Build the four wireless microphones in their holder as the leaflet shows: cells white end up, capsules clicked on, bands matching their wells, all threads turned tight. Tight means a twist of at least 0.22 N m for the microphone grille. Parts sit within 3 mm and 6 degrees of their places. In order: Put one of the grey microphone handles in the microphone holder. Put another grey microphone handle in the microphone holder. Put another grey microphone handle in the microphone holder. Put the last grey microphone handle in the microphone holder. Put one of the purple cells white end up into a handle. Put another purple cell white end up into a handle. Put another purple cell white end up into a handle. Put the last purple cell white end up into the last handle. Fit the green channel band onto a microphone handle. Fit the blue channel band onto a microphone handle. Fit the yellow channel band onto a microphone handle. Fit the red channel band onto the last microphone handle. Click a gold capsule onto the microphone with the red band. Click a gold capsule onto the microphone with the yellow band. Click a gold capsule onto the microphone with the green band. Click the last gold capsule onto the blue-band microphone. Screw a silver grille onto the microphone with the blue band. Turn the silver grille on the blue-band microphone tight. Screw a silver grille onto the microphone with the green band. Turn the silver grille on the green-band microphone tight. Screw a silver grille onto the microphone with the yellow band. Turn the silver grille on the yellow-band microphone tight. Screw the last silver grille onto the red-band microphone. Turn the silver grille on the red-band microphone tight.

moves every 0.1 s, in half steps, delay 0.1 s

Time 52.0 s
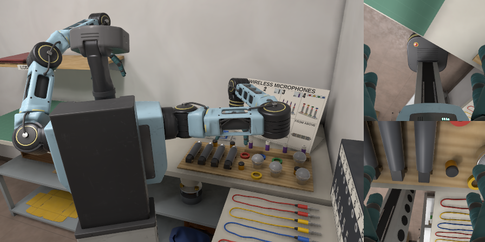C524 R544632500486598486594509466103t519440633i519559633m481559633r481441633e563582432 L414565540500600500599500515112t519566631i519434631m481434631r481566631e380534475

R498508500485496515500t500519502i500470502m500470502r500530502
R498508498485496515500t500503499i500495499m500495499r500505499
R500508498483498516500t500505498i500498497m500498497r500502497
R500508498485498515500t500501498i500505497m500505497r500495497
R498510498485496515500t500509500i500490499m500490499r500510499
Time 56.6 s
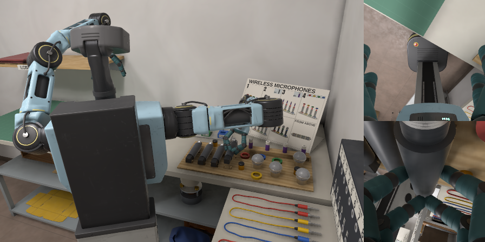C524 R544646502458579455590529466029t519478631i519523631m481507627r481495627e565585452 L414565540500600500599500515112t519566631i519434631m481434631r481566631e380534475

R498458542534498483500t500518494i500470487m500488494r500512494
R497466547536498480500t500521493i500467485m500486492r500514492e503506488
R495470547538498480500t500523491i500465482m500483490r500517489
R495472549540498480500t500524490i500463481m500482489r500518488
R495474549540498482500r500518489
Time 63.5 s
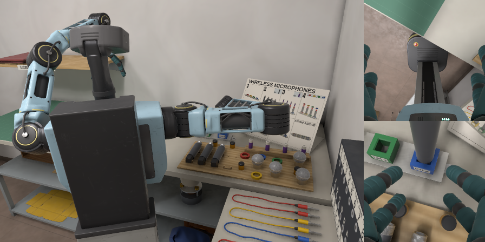C524 R542638543506575566600500491046t518469631i519531631m481531631r481469631e564582435 L414565540500600500599500515112t519566631i519434631m481434631r481566631e380534475

R484496457455504512500
R484496459455502512500
R484496459455504512500
R484498459453504515500
R486498459453504515500
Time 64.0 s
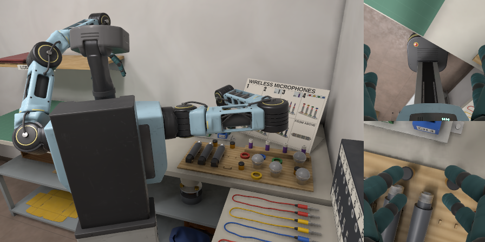C524 R539638533500593538599506487043t518470631i519530631m481530631r481471631e565582440 L414565540500600500599500515112t519566631i519434631m481434631r481566631e380534475

R486498459455504514500
R486498459455504514500t500501500i500499500m500499500r500501500
R486500459455504516500
R486500459455504516500t500503499i500496499m500495499r500504499
R486500459455504516500t500501500i500499500m500499500r500501500
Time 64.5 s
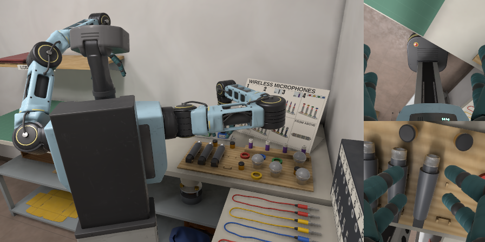C524 R536638523489599505597511481042t518471631i519529631m481529631r481471631e565582448 L414565540500600500599500515112t519566631i519434631m481434631r481566631e380534475

R486500459455504516500
R488500459456504518500
R488500461458504518500
R488502461460504518500
R488506463462504518500i500499500
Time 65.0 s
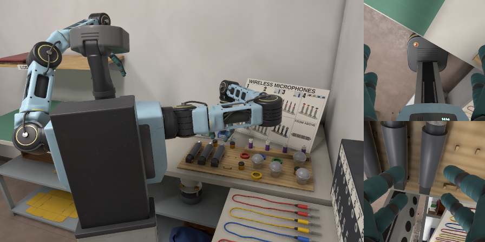C524 R533638514476593472595516473040t518472631i519528631m481528631r481472631e565584455 L414565540500600500599500515112t519566631i519434631m481434631r481566631e380534475

R488510463464504518500
R491518471471502515500
R492526479479502510500
R495524486
R497516492
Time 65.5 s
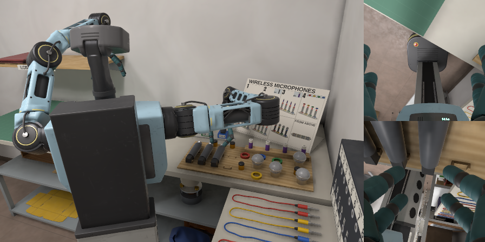C524 R531641506464580451592520466040t518472631i519528631m481528631r481472631e564585459 L414565540500600500599500515112t519566631i519434631m481434631r481566631e380534475

R497506494498500500500
hold
R498498498
hold
R498504500
R498518500
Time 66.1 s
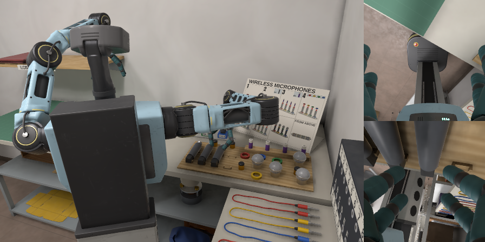C524 R530643506464578449592520465040t518472631i519528631m481528631r481472631e564586459 L414565540500600500599500515112t519566631i519434631m481434631r481566631e380534475

R498532500502502500500
R498542500
R498542498
R498538498
R498528498
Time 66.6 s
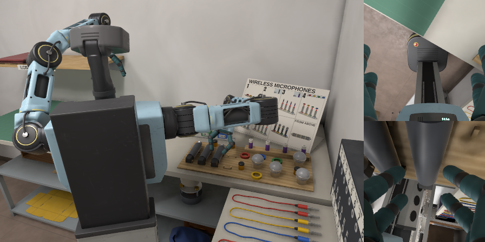C524 R530650506463578450591520464040t518472631i519528631m481528631r481472631e564587461 L414565540500600500599500515112t519566631i519434631m481434631r481566631e380534475

R500516498
R500506498
hold
hold
Rt500506500i500494500m500494500r500506500
Rt500503500i500497500m500496500r500503500
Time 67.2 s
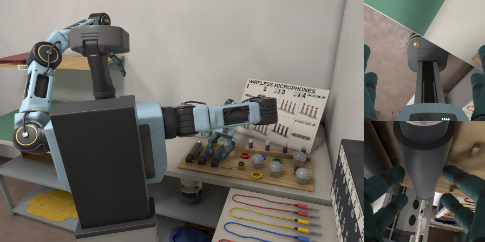C524 R530654506463578450591520464040t518472631i519528631m481528631r481472631e564587462 L414565540500600500599500515112t519566631i519434631m481434631r481566631e380534475

Rt500509498i500486496m500485496r500515496
Rt500505500i500500501m500495500r500505500
Rt500499500i500501500m500496500r500504500
Rt500500501i500499500
Rt500509497i500484495m500488496r500512496
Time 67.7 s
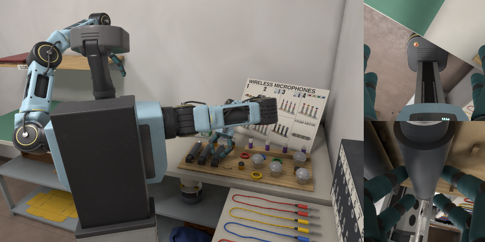C524 R530654506463578450591520464032t518477631i519525631m481519630r481481630e564587462 L414565540500600500599500515112t519566631i519434631m481434631r481566631e380534475

Rt500519493i500471489m500476489r500524489
R498496498t500523490i500465483m500470483r500530484
R498480498m500479488r500521488
R498462498t500523491i500464482m500482489r500518490
R497444506506500497500
